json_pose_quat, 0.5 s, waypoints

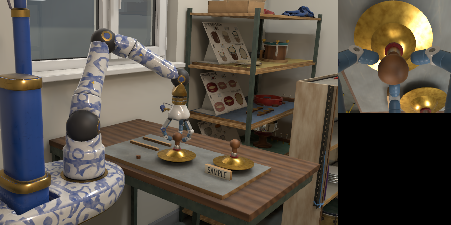R 464 -86 969, 0 0 -100, 85 -53 0, 50, tips 0 -33 134, 29 16 134, -28 16 134. Base. Camera -712 -1019 1433, 75 62 -23, 65 -76 3
{"arm": {"position": [0.464, -0.086, 0.969], "rotation": [0.001, 0.874, 0.486, -0.003], "gripper": 0.050, "thumb": [0.000, -0.033, 0.134], "index": [0.029, 0.016, 0.134], "middle": [-0.028, 0.016, 0.134]}, "base": [0.000, 0.000, 0.000]}

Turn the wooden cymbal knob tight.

{"arm": {"position": [0.464, -0.084, 0.970], "rotation": [0.001, 0.474, 0.881, -0.004], "gripper": 0.049, "thumb": [0.000, -0.031, 0.134], "middle": [-0.029, 0.016, 0.134]}, "base": [0.000, 0.000, 0.001]}
